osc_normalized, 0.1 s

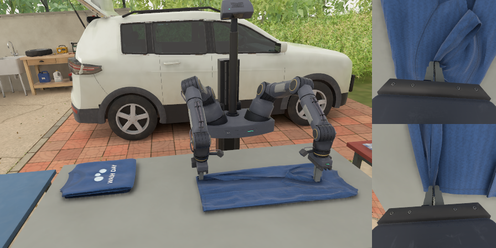R 556 -304 34, -25 0 -97, 97 1 -25, 4. L 663 212 36, 0 0 -100, -100 -1 0, 2. Base. Camera 1630 -439 747, -92 7 -38, 9 99 -5

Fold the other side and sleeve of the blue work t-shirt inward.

[0.000, 0.000, 0.000, 0.000, 0.000, 0.000, 0.90, 0.000, 0.000, 0.000, 0.000, 0.000, 0.000, 1.00, 0.000, 0.000, 0.000]
